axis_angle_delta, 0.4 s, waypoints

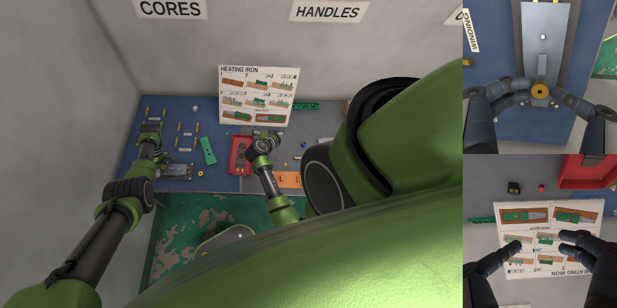R 477 -430 150, 72 -39 -57, 46 89 -3, 53, tips 0 -36 133, 12 35 134, -12 35 134. L 575 80 48, 4 -2 -100, -84 54 -5, 27, tips 0 23 130, 12 -22 131, -12 -22 131. Base. Head -28 63. Camera 89 -31 945, 39 -21 -89, -48 -88 0

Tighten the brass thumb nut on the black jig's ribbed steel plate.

right position: 0.0 0.0 0.0; gripper: 5.3; thumb: 0.0 -0.1 0.0; index: 0.0 -0.1 0.0; middle: 0.0 0.0 -0.1
left position: -0.1 0.0 0.0; rotation: 0.00 0.01 1.00 59.4; gripper: 2.7; thumb: 0.0 0.0 0.0; index: 0.0 0.0 0.0; middle: 0.0 0.0 0.0
base: 0.0 0.0 0.0
